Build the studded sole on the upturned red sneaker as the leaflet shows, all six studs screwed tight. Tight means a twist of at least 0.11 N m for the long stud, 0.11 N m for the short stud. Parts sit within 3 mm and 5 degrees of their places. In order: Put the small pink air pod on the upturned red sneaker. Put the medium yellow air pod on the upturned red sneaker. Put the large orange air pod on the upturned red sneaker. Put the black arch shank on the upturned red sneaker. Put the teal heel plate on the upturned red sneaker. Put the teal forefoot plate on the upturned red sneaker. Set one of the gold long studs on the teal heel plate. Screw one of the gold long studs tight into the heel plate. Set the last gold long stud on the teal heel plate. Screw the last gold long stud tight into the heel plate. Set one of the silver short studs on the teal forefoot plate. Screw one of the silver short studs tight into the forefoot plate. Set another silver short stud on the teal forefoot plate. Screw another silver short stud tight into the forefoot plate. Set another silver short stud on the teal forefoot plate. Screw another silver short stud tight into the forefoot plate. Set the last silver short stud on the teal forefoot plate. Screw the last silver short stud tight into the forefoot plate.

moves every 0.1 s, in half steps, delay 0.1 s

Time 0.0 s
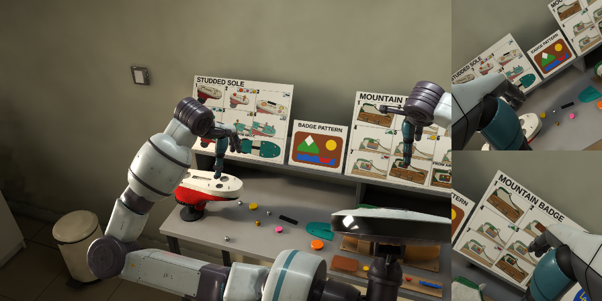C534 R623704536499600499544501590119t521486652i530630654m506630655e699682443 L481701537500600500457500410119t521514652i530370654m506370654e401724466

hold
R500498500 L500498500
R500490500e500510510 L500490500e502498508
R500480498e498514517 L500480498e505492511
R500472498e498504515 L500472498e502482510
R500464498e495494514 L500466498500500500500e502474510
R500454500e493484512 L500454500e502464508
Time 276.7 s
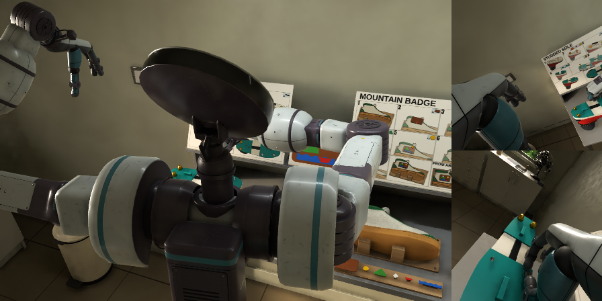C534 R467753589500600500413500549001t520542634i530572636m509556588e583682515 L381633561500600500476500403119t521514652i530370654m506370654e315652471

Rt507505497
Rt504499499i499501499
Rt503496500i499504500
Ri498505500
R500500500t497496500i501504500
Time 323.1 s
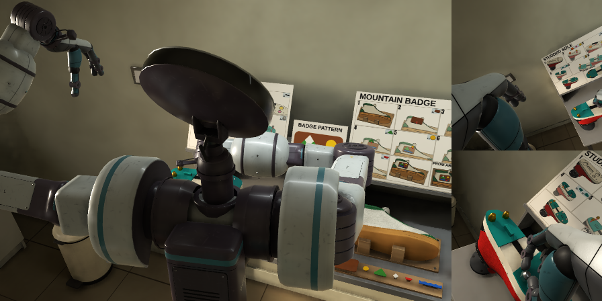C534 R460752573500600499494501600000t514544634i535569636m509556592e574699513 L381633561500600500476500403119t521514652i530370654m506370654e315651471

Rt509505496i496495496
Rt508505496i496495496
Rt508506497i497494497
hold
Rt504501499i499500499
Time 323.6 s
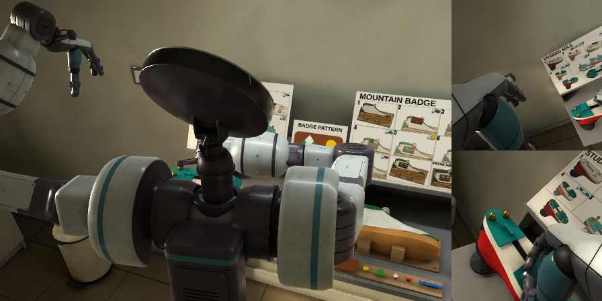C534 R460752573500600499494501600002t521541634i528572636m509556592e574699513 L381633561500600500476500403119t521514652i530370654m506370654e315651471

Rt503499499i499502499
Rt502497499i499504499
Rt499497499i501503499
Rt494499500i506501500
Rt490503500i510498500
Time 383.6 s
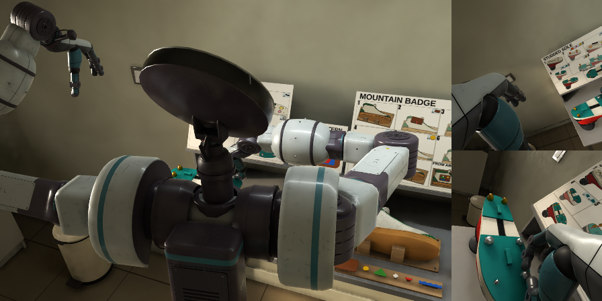C534 R484752579500600499452501588000t515544635i534570637m509556592e600686504 L381633561500600500476500403119t521514652i530370654m506370654e315651471

Rt509505496i495495496
Rt509506496
Ri498494497
Rt504501499i498500499
Rt503498499i499502499
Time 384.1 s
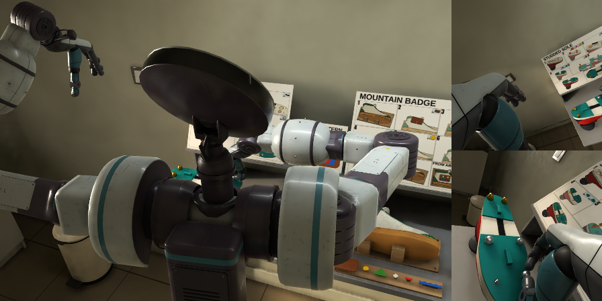C534 R484752579500600499452501588003t523541634i527573636m509556592e600686504 L381633561500600500476500403119t521514652i530370654m506370654e315651471

Rt502497499i499504499
R500500500t499497499i501503499
Rt493499500i506501500
Rt488503500i510497500
Rt488506500i511494500
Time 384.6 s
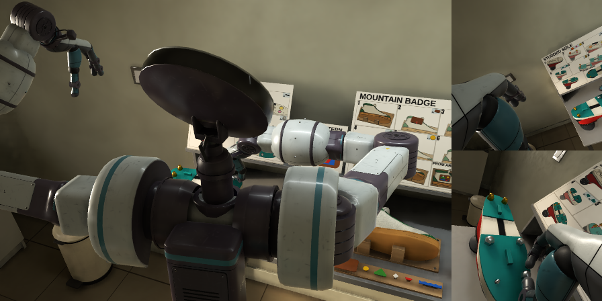C534 R484752579500600499452501588007t521538633i531576635m509556592e600686504 L381633561500600500476500403119t521514652i530370654m506370654e315651471

Rt492507500i506494500
Rt499507499i500493499
Rt504508499i496493498
Rt506507499i495493498
Rt506504499i496495498
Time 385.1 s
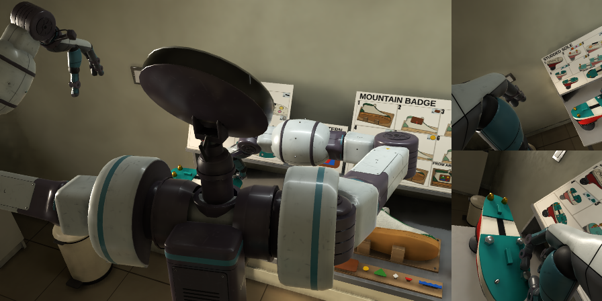C534 R484752579500600499452501588000t512547633i537568635m509556592e600686504 L381633561500600500476500403119t521514652i530370654m506370654e315651471

R500502500t507504498
Rt508504498i496495497
Rt509504497i496496496
Rt510504497i495496496
Rt510505496i495495496
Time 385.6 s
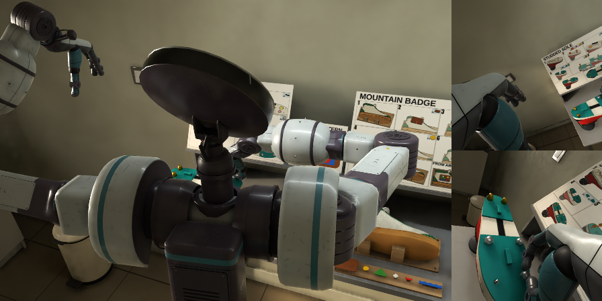C534 R484752579500600499452501588000t516544634i534571637m509556592e600686504 L381633561500600500476500403119t521514652i530370654m506370654e315651471

Rt508505497i495495497
Rt507506497
hold
Rt504499499i499501499
Rt503496499i499504499
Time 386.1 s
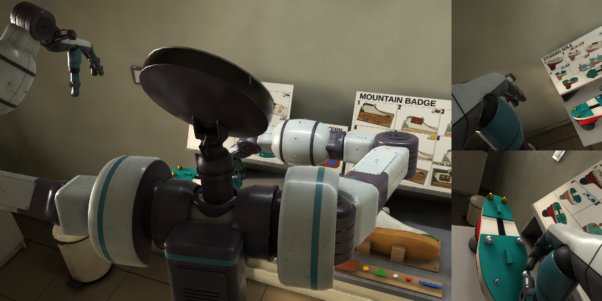C534 R484752579500600499452501588002t523541634i527572636m509556592e600686504 L381633561500600500476500403119t521514652i530370654m506370654e315651471

Rt501496499
Rt495498500i504502500
Rt490502500i509498500
Rt488506500i512495500
Rt490507500i508494500
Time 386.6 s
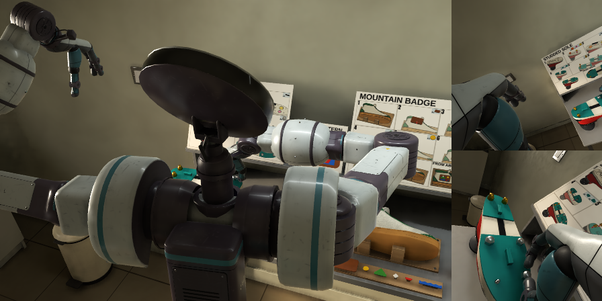C534 R484752579500600499452501588006t518539633i533575636m509556592e600686504 L381633561500600500476500403119t521514652i530370654m506370654e315651471

Rt496507499i502494499
Rt502507499i497493498
Rt506507499i495492498
Rt507505499i496495498
Rt507504499
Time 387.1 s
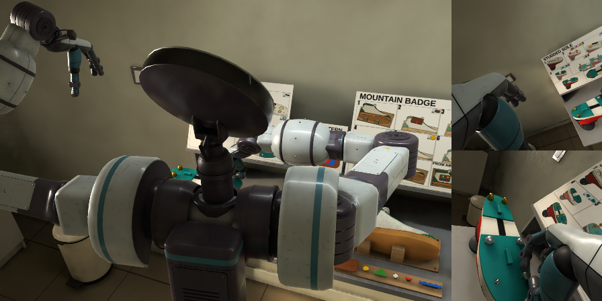C534 R484752579500600499452501588000t512547634i537568636m509556592e600686504 L381633561500600500476500403119t521514652i530370654m506370654e315651471

Rt508504498i496496497
Rt508504497i495496496
Rt509504497
Rt509505497i495495496
Rt509505497i496494497
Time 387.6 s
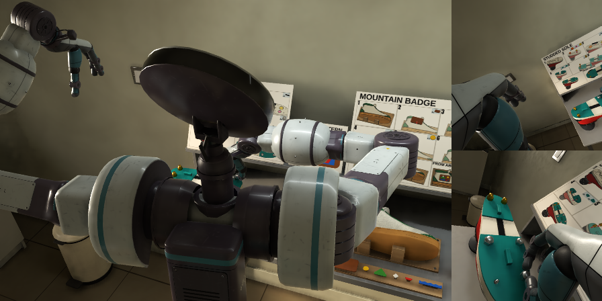C534 R484752579500600499452501588000t518543634i532571637m509556592e600686504 L381633561500600500476500403119t521514652i530370654m506370654e315651471

Ri496494497
Rt507507496
Rt504500499i499500499
Rt504498499i500503499
Rt503496499i500504499
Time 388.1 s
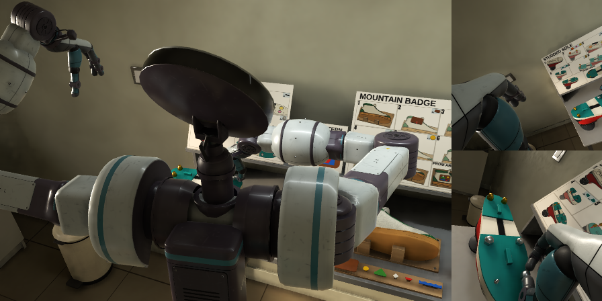C534 R484752579500600499452501588003t524541634i527573636m509556592e600686504 L381633561500600500476500403119t521514652i530370654m506370654e315651471

Rt498497499i502503499
R500500500t492500500i507500500
Rt487504500i511496500
Rt488507500i510494500
Rt493507500i504494500
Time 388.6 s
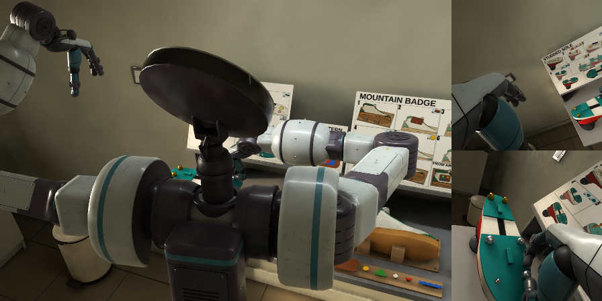C534 R484753579500600499452501588004t515541634i536573636m509556592e600687504 L381633561500600500476500403119t521514652i530370654m506370654e315651471

Rt500507499i499493499
Rt505507499i495493498
Rt506507498i495493497
Rt507504499i496495498
hold
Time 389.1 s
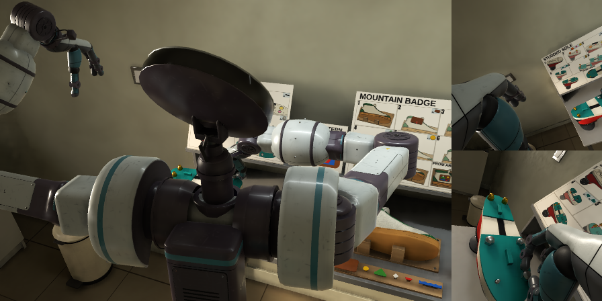C534 R484752579500600499452501588000t512547634i536568636m509556592e600686504 L381633561500600500476500403119t521514652i530370654m506370654e315651471

Rt508503498i496495497
Rt509504497i495496496
Rt509504497i494496496
Rt509505497i495495496
Rt508506496i496494496
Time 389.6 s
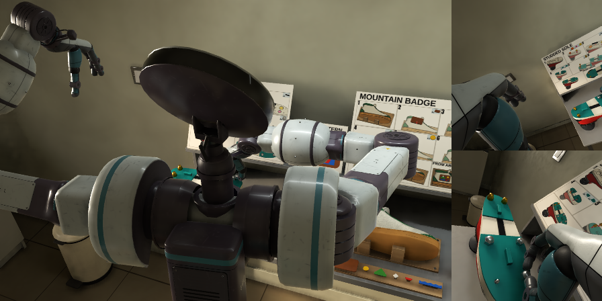C534 R484752579500600499452501588000t518543635i531572637m509556592e600686504 L381633561500600500476500403119t521514652i530370654m506370654e315651471

Rt508506496
hold
Rt503499499i499501499
Rt502497499i500504499
Rt500497499
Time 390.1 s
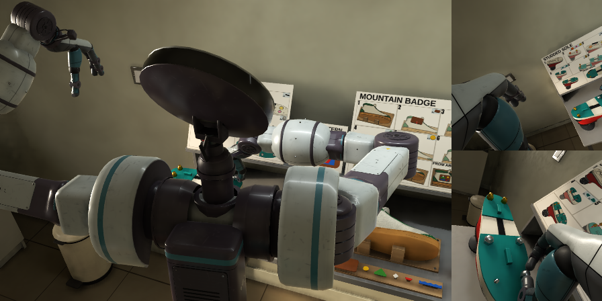C534 R485753579500600499452501588004t524541634i527573636m509556592e600686504 L381633562500600500476500403119t521514652i530370654m506370654e315651471

Rt494498500i505502500
Rt489502500i510497500
Rt487506500i511494500
Rt492507499i507494499
Rt498507499i501494499
